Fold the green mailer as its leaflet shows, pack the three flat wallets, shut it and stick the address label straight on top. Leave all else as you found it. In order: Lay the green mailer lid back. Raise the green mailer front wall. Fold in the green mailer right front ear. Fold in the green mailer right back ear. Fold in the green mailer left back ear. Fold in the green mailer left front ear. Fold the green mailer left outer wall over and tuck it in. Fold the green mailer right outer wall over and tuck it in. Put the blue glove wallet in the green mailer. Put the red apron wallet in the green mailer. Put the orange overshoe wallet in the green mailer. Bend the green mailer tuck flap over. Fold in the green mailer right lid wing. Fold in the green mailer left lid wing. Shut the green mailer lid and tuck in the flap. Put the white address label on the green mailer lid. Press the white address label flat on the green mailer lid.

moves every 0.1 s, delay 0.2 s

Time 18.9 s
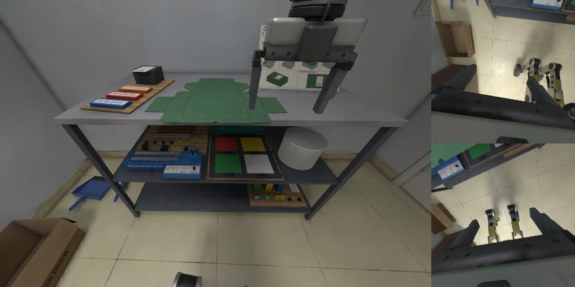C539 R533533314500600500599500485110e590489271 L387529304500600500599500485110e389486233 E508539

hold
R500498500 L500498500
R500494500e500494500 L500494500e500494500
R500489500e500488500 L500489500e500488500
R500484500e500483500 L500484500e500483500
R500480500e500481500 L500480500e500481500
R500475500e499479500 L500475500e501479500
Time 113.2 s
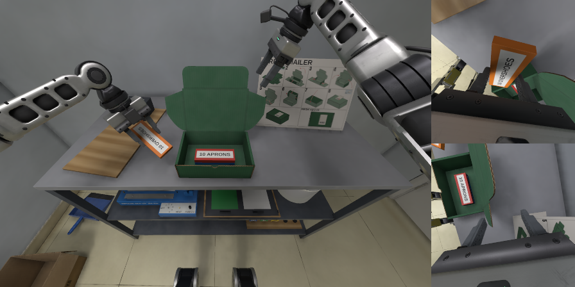C545 R539552376463592512502488599075e574528304 L448587338535594499559479578055e389548280 E500546

L557499501491483493500e524506521
L557499501491483493500e526507520
L556499501491484494500
L555501501491484494500
L550507501493486494500
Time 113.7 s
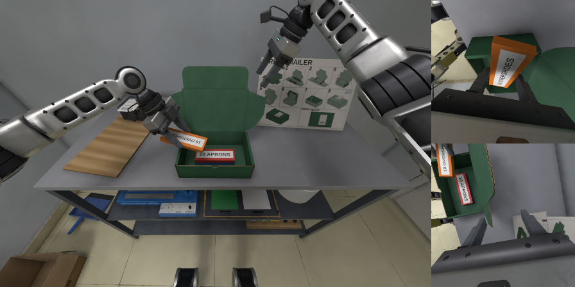C545 R539552376463592512502488599075e574528304 L477586337548588498524489596055e400551289 E500546

L540515500494489495500
L522529500497493497500
L506539500
L500534500
L499523500500500500500
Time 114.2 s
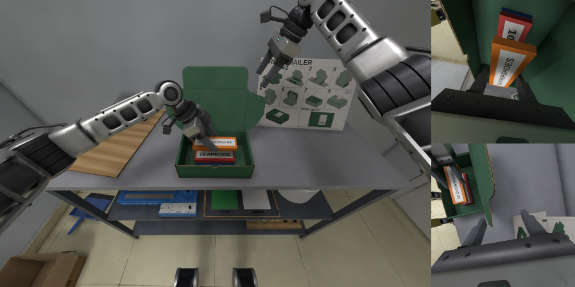C545 R539552376463592512502488599075e574528304 L501593338556583499501500600055e413558295 E500546

L499512500
hold
hold
hold
L500500500500500500500
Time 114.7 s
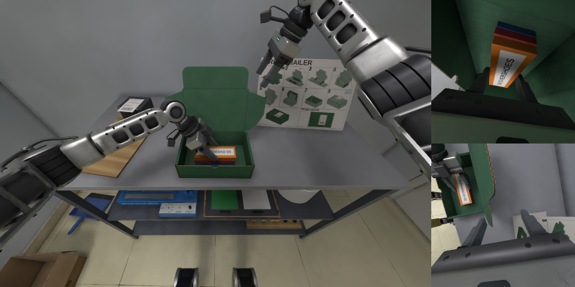C545 R539552376463592512502488599075e574528304 L501604338556583499501500600055e414563293 E500546

hold
hold
hold
L500500500
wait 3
R482500499 L500500500500500500520
R463499499 L500497500
R455499498 L499480500
R456499498 L498462500501501500500
R457500498 L490460500506508500500
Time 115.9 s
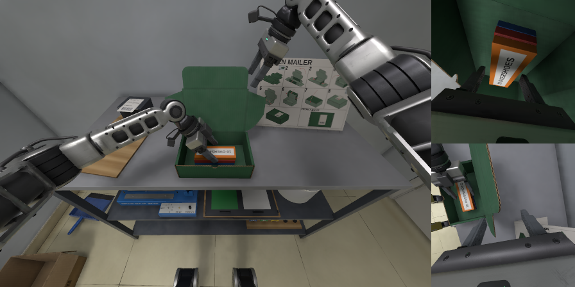C545 R529552376463592512502488599075e570528305 L501602338556583499501500600075e414563293 E500546

R460500498 L479468500512516500500
R475499499 L468478501518523499500
L461486501522528499500
R501500500 L459490501523530499500
L459490501524530499500
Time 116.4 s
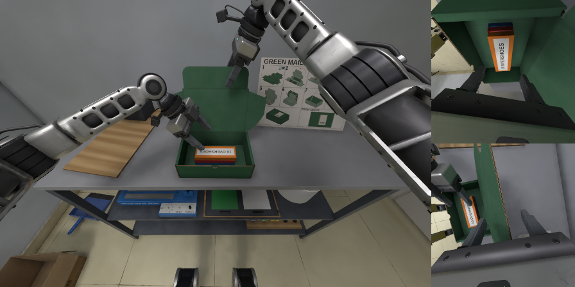C545 R511552375464592512502488599075e557527306 L490585338557582502528479594075e407556292 E500546

L458490501525530500500
L459489501525530501500
L461489502525530501500
L463487505525530501500
L468485510525530501500e490491492
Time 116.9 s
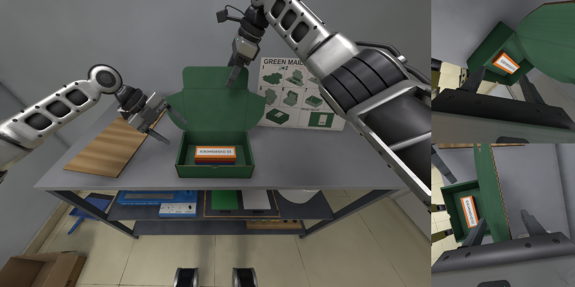C545 R511552375463592512502488599075e557527306 L467579339560580507569444546075e392554281 E500546

L473483515525530502500
L478480520526529502500
L482477523527529502500
L484477525527529503500
L487478526527529503500
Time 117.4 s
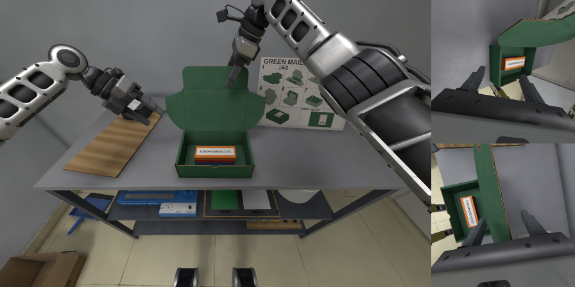C545 R511552375463592512502488599075e557527306 L451569346563577510576441474075e388550278 E500546

L497481530527528503500
L507485532525526503500
L508492521516516502500
L504498507506505501500
hold
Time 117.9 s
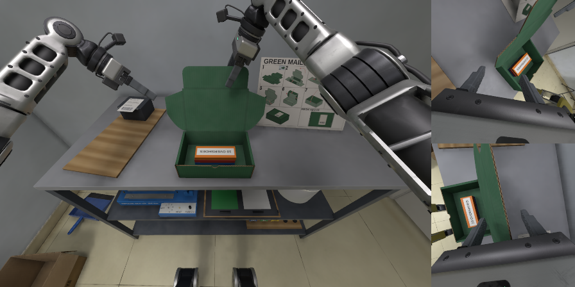C545 R511552375463592512502488599075e557527306 L449559362566574513550471418075e397546288 E500546

hold
R500501496500501500460
R500501492500501500460 L500500500
R500501490500500500460
R499501491500499500465
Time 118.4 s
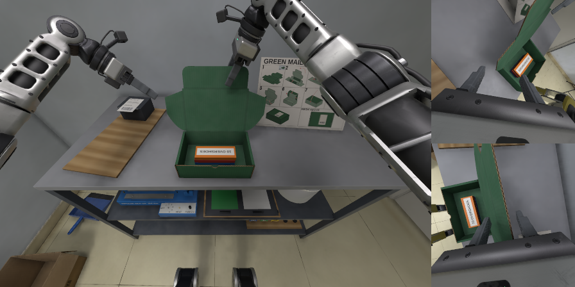C545 R511552374464592513503488599040e558528306 L450559362566574514549473417075e398545289 E500546

R500501494
R500501497501500500500
R500503498510501500500
R500504497519500500500e534523494
R501505497525500499500e538524491
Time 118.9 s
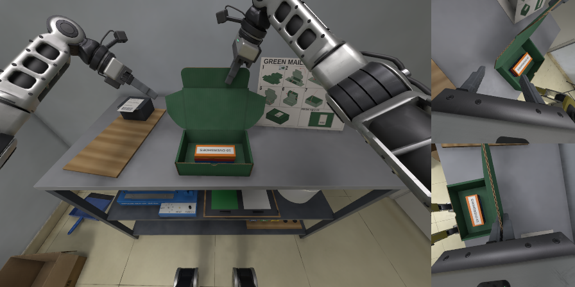C545 R510552370464592514502486599002e563531306 L450559362566574514549473417075e398545289 E500546

R500506497529500499500
R500507496530500499500
R500507496530499499500
R500508497530499499500
R500508498530499499500
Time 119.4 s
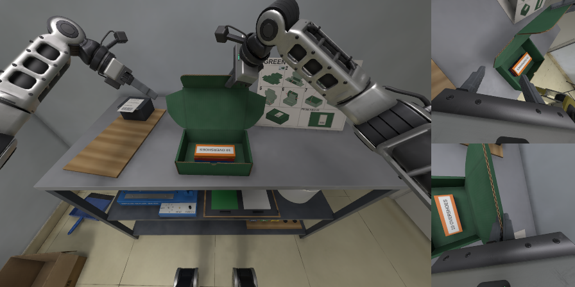C545 R511553368466573558502438579003e581544301 L450559362566574514549473417075e398546289 E500546

R500509498530498499500
R500509499530498499500
R499509499529498499500
R499509500529499499500
R499509500529498499500
